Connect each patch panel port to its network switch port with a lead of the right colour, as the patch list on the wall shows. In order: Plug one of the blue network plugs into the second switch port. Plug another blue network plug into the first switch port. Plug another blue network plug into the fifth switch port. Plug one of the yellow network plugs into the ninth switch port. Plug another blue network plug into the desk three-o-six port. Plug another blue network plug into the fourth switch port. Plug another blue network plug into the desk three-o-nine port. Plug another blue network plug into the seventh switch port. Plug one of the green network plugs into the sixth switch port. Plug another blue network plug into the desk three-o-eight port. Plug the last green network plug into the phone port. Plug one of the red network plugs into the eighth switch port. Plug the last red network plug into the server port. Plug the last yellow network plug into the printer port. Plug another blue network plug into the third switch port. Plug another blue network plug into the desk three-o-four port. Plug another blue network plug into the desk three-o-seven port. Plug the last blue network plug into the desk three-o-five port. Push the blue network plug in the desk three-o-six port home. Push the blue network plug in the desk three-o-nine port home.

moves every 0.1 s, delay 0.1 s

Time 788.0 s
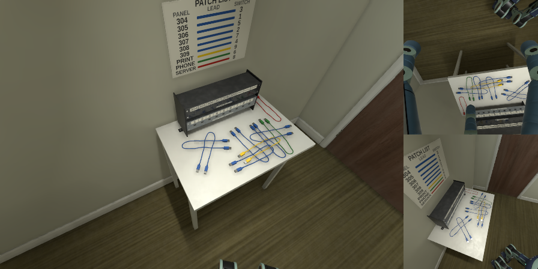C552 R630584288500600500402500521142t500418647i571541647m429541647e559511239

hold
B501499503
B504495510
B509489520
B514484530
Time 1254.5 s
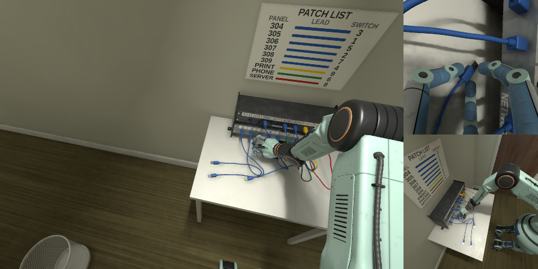C552 R565687377468570564560463571025t500481646i518510646m482510647e573565301

R500504500
Rt500504501i496498500m505497500
Rt500504501i496498500m504497500
Rt500501499i497499499m504497498
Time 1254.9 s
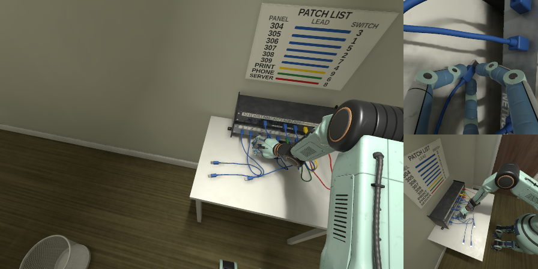C552 R565688376468570564560463571016t500486647i514508647m486509648e573565301

Rt500505498i493496497m509494496
Rt500509495i489493494m514491492
Rt500514493i484490490m519488488
R500502500t500516492i485491490m521486486
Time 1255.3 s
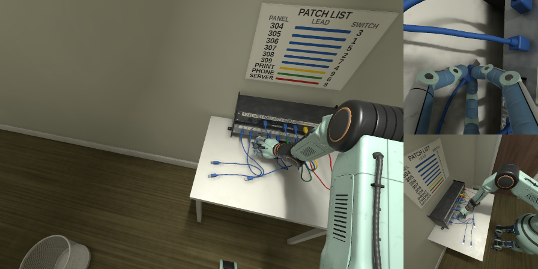C552 R565688376468570564560463571006t500487646i505503642m489510647e573565301

hold
hold
R500501500i490494493
R500499500
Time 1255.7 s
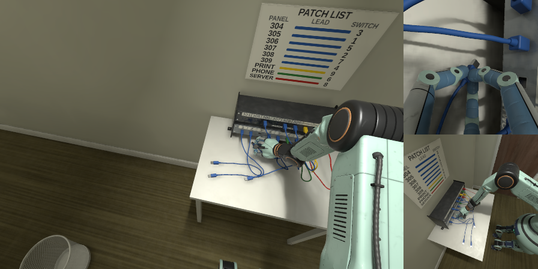C552 R565688377468569564560463571004t500488646i503502641m489510647e573565301

R500496500
R500494500
R500495500
hold
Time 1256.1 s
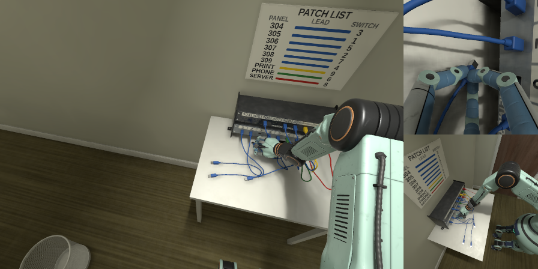C552 R565686376467569564561463571003t500488646i502501640m489510647e572564300

hold
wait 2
R500501500
R500503500
R500505500
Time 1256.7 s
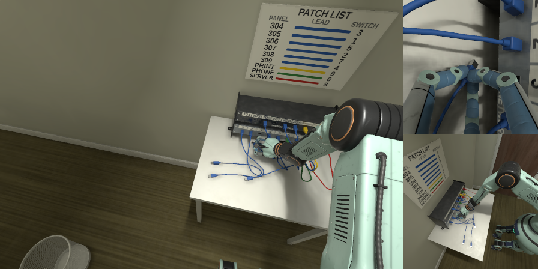C552 R565686376467569564561463571003t500488646i502501640m490510647e573564300

R500504500t500512494i494497497m517487489
Rt500510495i497498499m514488491
R500501500
hold
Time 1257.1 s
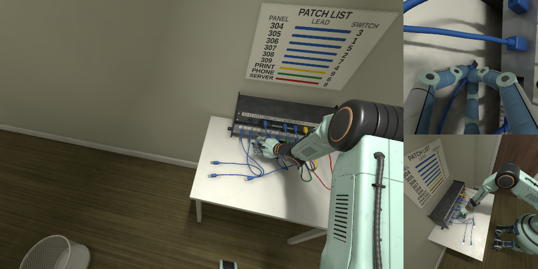C552 R565687376467569564560463571004t500488646i502501641m489510647e573565301

hold
R500502500t500507496i501500500m510490493
Rt500501499i507504503m502495497
R500502500t500497500i512507505m497498499
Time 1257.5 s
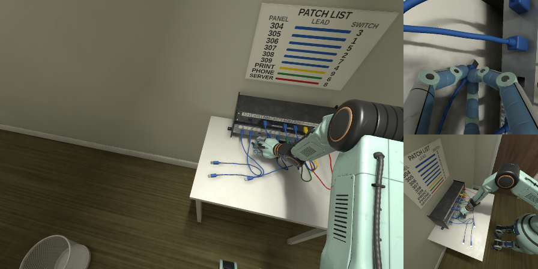C552 R565688376467570564560463571005t500487646i503502641m489510647e573565301

R500502500t500496501i512507506m496498500
Rm496498500
R500502500t500497501i503502502
hold
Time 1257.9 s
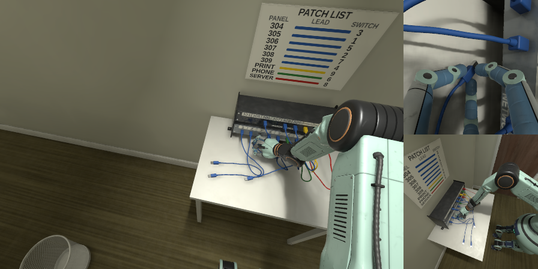C552 R565688377467570564560463571017t500485646i515508647m485509647e573565301

Rt500497501m499498500
Rt500498501i496498500m499499500
Rt500503499i494497497m505497498
Rt500507497i489494494m510494495
R500503500t500510495i487492491m514492492
Ri490494494
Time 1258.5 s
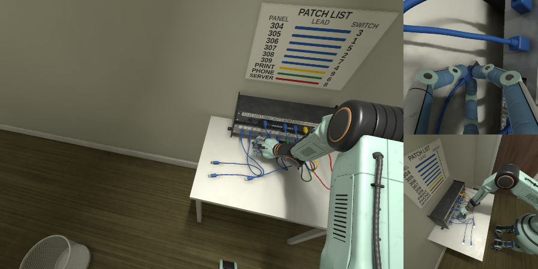C552 R565688376467570564560463571007t500487645i505503642m488509646e573566301

Ri495497497
hold
hold
R501495498t500510496i494496497m513490492
R501489497500501501500i493496496
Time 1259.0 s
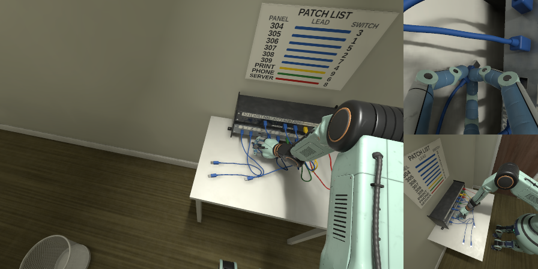C552 R565688376467570564560463571006t500487645i504503641m488509645e573565301

R499488496500505501500t500510495
R496490495499510501500t500510496i495497498
R492492493499513500500t500511495i494496497m514489492
R491493492499516499500
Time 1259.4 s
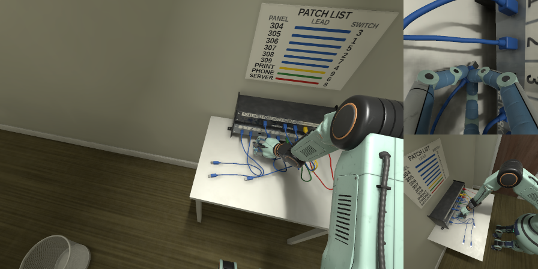C552 R564683374473570567568465564004t500488646i502502641m488509645e569559299

R492494491499518500500
R493493492499518500500t500512494i494496496m515489491
R495491494499518499500t500508496i498499499m510491494
R497489495500518500500
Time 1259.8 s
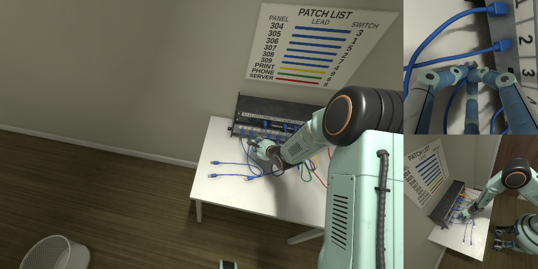C552 R561680371492571570582465545004t500488646i502501642m489509646e560553298

R499486497501518500500t500509496m511491494
R501486498502517499500t500508496m510491494
R505486501506514499500t500509496i497498498m512490493
R507488506508511499500t500511495i495497497m513489492
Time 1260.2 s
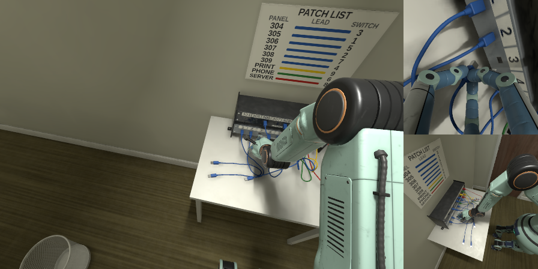C552 R562674370510569572590464522005t500487646i502502642m489510646e554549296

R507492512506506499500t500508496i499499499m510491494
R505497515
R503500510t500507497i499499500m509492495
hold
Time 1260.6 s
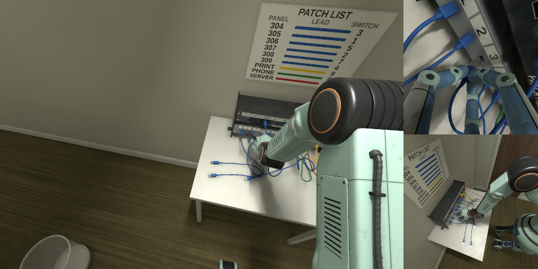C552 R564672375516563576591461513005t500488646i503502642m489510646e553550297

Ri499500500m508492495
hold
Rt500506497i501500500m507492496
R500500501500502500500i501501501m507493497
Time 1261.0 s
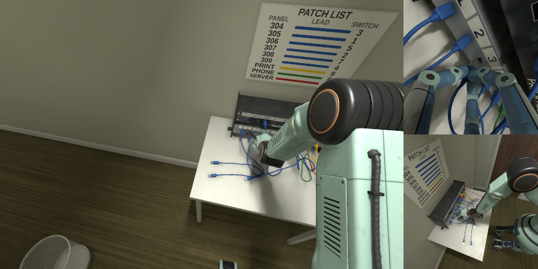C552 R564672375516563576591461513005t500487646i503502642m489510647e554550297

R500499503501507500500t500505498m506493497
R501498505502511501500i501500501m506493496
R500499503502509501500i501500501m506493496
Rm505494497
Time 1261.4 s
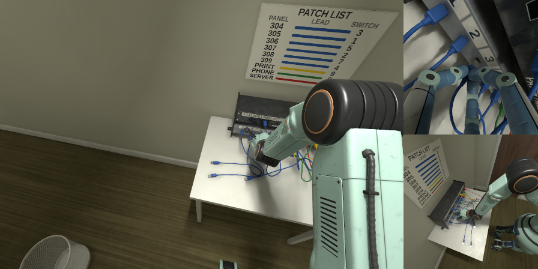C552 R565671376524562575593462502006t500487647i504502643m489510647e551551298

Rt500504498i502501501m504494497
hold
Rt500506498i500500499m506493497
Ri499499499m506493496
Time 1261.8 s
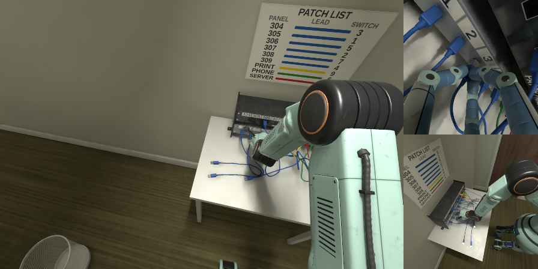C552 R565671376525562575593462500007t500487647i505503644m489510647e550551298

Rt500507497i498499499m507492496
hold
hold
Rt500507497i498499499m508492495
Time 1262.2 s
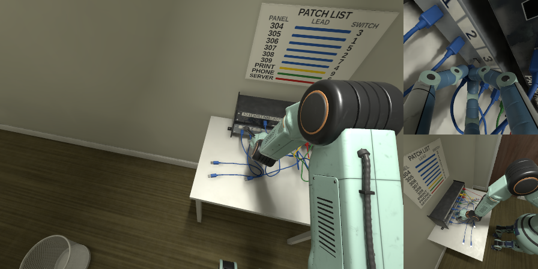C552 R565671376525562575593462501006t500488647i504502643m489510647e550551298

Rt500508496i497498498m509491494
hold
hold
hold
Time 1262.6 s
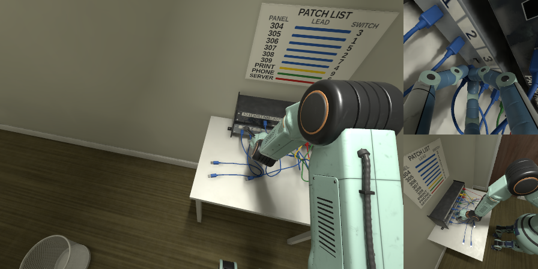C552 R565671376525562575593462501005t500488647i504502643m489511647e550551298

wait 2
R501500500
R501501501
R502501503
R502500505
R501500504
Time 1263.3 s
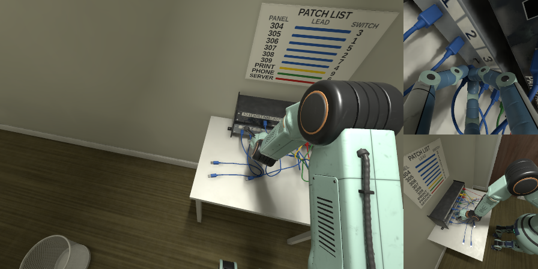C552 R565671377525562575593462501005t500488647i504502643m489511647e551552298

Rt500509496i496498498m510490494
Rt500510495i495497497m512489492
Rt500511494i494497496m513488491
Ri493496496
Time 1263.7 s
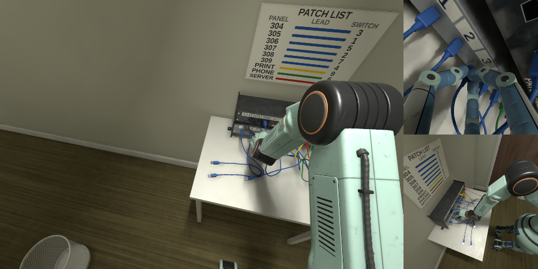C552 R565671378525562575593462501005t500488646i503502643m489510647e551552298

R502500504
R503500506t500512494m514488490
R503501507i492496495m515487490
R502501507
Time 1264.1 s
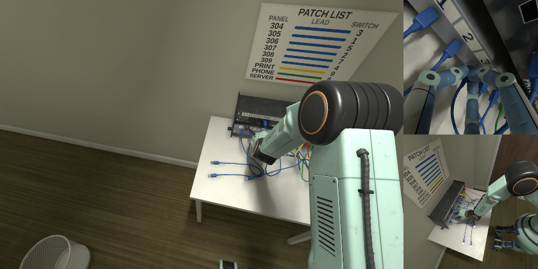C552 R566671379525562575592462501004t500488646i503501643m489510647e551552299

R502501506
hold
hold
R501500505
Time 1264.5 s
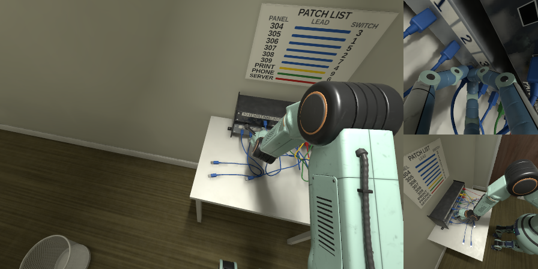C552 R566671380525562575592462501004t500488646i502501642m489510647e551552299

hold
R501500505
R501500505
hold
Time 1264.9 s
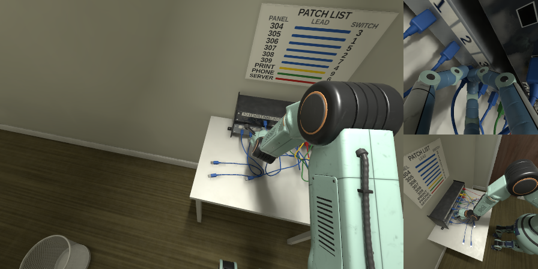C552 R566671380525562575593462501004t500488646i502501642m489510647e551552299

R501500505
hold
hold
R501500506
R501500508
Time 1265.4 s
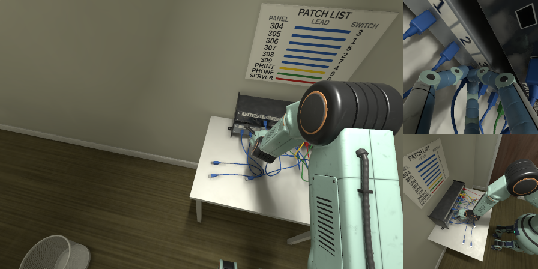C552 R566671380525562574593462501003t500488646i501501642m489510647e551552299

hold
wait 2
R502501503t500510495i498498498m513489491
R502501502t500503498i505502502m506493496
R502500501t500495500i514507505m497498499
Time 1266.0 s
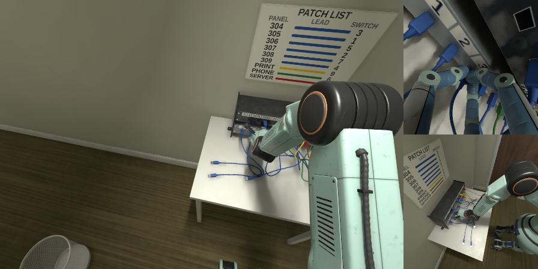C552 R566671380525562575592462501003t500488646i500501641m489510647e551552298

R502500499t500492501i517509506m494500500
R500500494t500492501i516510505m493500500
R499500489t500495500i513508503
R498503487t500499500i509507502m498500500
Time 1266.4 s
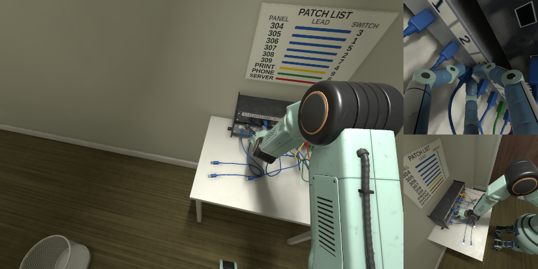C552 R566671378525562575592462501022t500480647i516508646m483510647e551551297

R498505488500500500500i506505501
R499504493m501500500
R499502497i500501500
Ri498500500
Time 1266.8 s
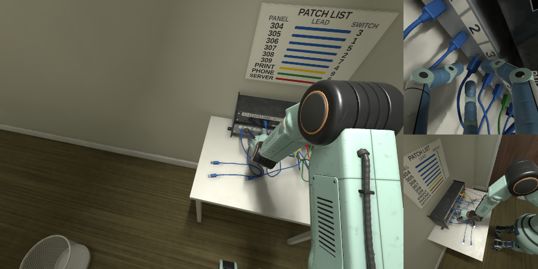C552 R565672374525562574592462501029t500480647i523513648m482510647e550552298

Ri497499500
Rt500510500i492495499m508495500
Ri492495499
Rm508496500
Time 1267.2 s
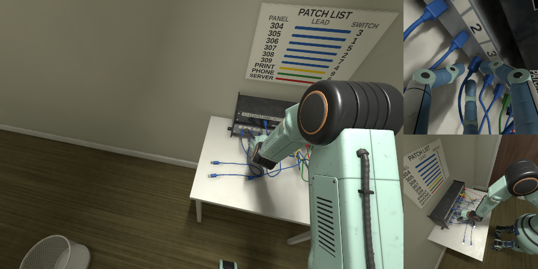C552 R565672374525562574592462501016t500487647i517510647m487507647e550552298

hold
Ri498499500
Rm504498499
Rt500502499m505497498
Rt500503499m507497497
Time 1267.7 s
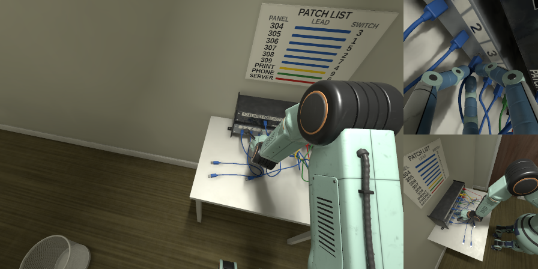C552 R565672374525562574592462501009t500489647i513508647m490506648e550552298

Rt500503498m507496496
Rt500504498m508496495
Rm509496495
Rm509496494
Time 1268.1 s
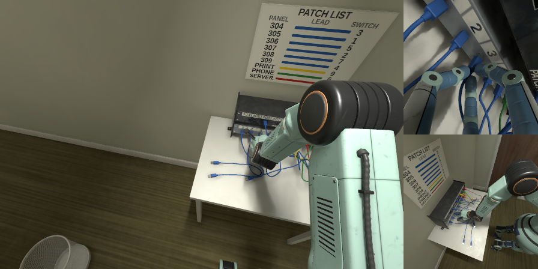C552 R565672374525562574592462501008t500490646i513508647m491505647e550552298

hold
Rm509495495
R502500503
R503500505
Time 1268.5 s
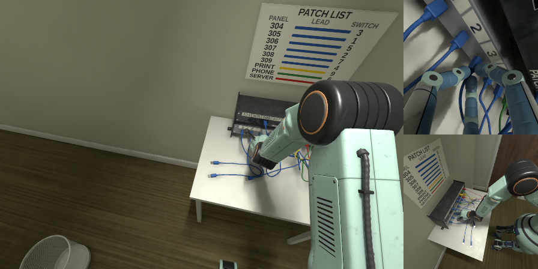C552 R565672374525562574592462501008t500491646i513508647m491506646e551552298

R503500509
R502499512
R502500512
R502499514t500500501m497497502
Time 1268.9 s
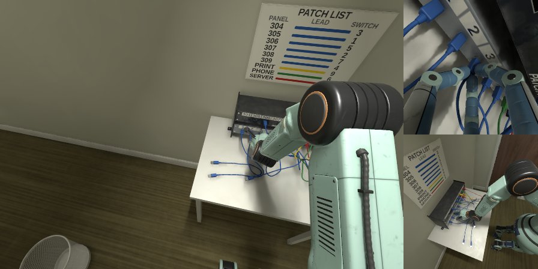C552 R566672377525562574592462501007t500490646i513508647m493506646e551552299

R502501511t500501501m495496502
R503500512m494495502
Rt500504500m496495501
Rt500505499m499494499
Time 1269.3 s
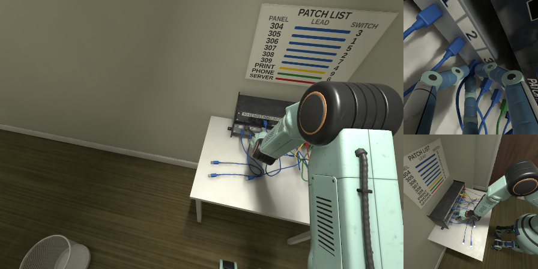C552 R566672379525562574592462501014t500486649i513508647m485504648e551552299

Rt500510496m507496497
hold
R502502506t500498497i501500500m501504498
R501500502t500492497i506503500m497507498
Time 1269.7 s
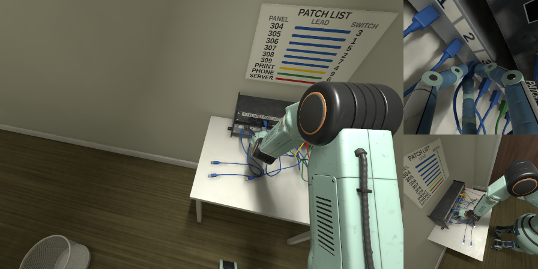C552 R566672379525562574592462501014t500486648i513508647m485504648e551553299

R499497496t500490497m496508498
R496488486500499500500t500492498i507504500m497508499
R492479478500497500500t500498500m498503500
R489477476499488500500t500501501m500499501
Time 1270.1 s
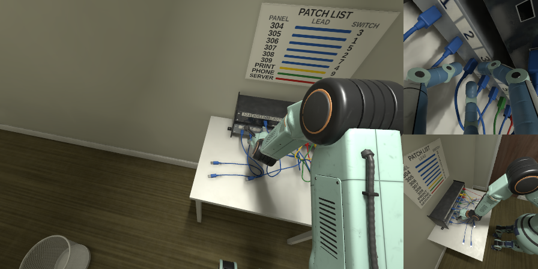C552 R564667373524562575592461503028t500477645i518509646m482513646e550547295

R487481477497479500500t500502501
R488489481495473499500i499500500
R487494484494470499500t500501500i498499500
R487496485494469499500
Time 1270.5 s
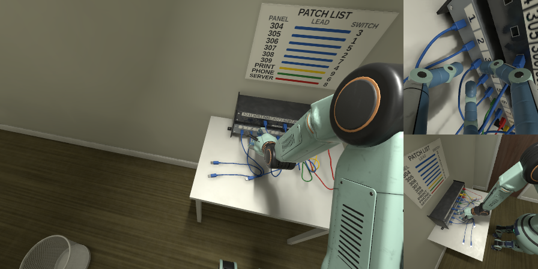C552 R557661365497566575584461537027t500479646i520511647m482510647e556538287

R488495485494469499500i498499500
R489496484494469499500
R491498484495469499500
R492500483495469498500
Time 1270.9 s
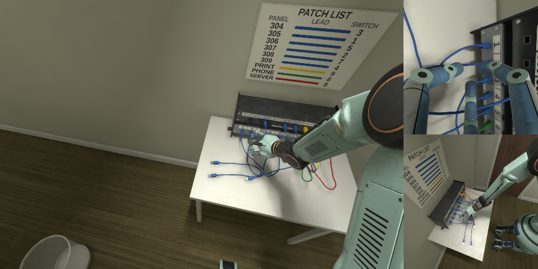C552 R552659359467571562559464573025t500479646i518511647m482510647e562536284

R494501482495468497500
R496502481496469496500
R498504480497469496500
R498504480497469496500
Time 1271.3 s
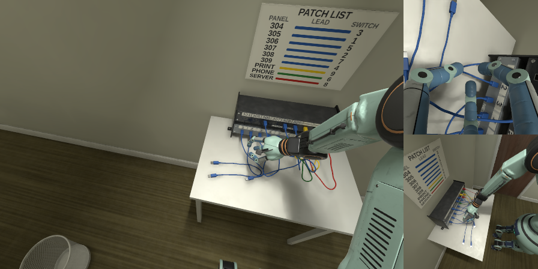C552 R549660350448577538518466592025t500479646i518510647m482510647e566537284

R498504481496470495500
R499505480497469495500
R501509480497469495500
R507518480498472496500
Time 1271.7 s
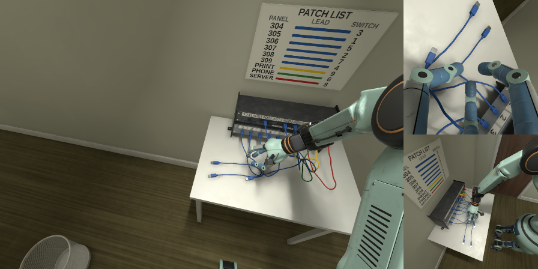C552 R548663340443581510473470592025t500479646i518510647m482510647e567540286

R512526480498476496500
R513525484499482497500
R510519489500489498500
R505510495500495499500
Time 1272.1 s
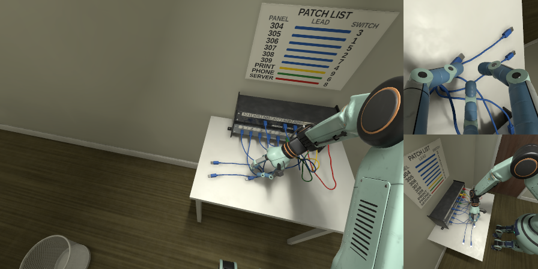C552 R553672333446584494448472581025t500479646i518510647m482510647e570547291

hold
hold
hold
R497506500500499500500
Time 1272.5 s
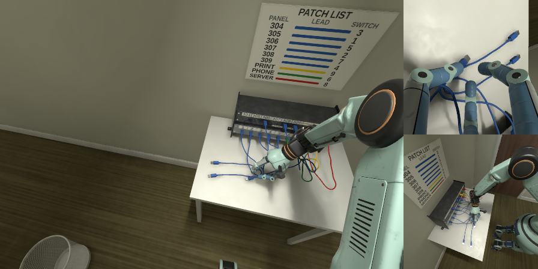C552 R554673332446584493447473580025t500479646i518510647m482510647e570548292

R494512501
R494516502500499500500
R498518502500498500500
R501516503
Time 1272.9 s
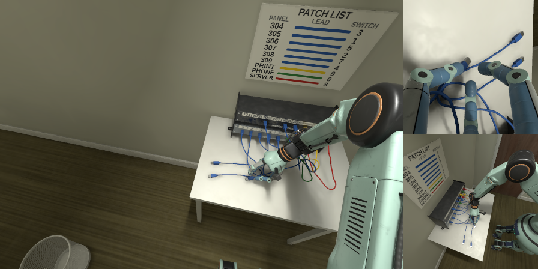C552 R552680333446584491445473579025t500479646i518510647m482510647e570553295

R502513502500499500500
R502507501
hold
hold
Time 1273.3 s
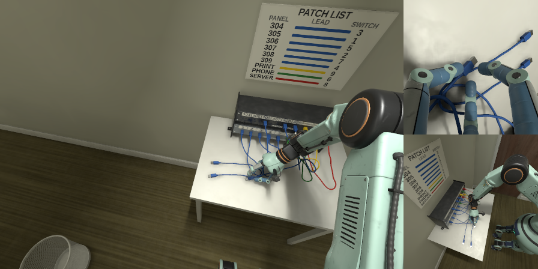C552 R552683334446584491444473578025t500479646i518510647m482510647e571556297

hold
R501500501499499503500
R501501501499498505500
R498506501499499505500
R495510500
